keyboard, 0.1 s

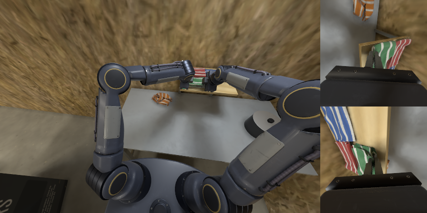R 282 465 535, -4 82 58, -12 57 -81, 7. L 161 465 552, 20 81 55, 11 -57 81, 4. Base. Head 8 52. Camera 791, 0 79 61, 100 0 0

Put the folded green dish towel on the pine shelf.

R> s1 z15 L> s2 z15
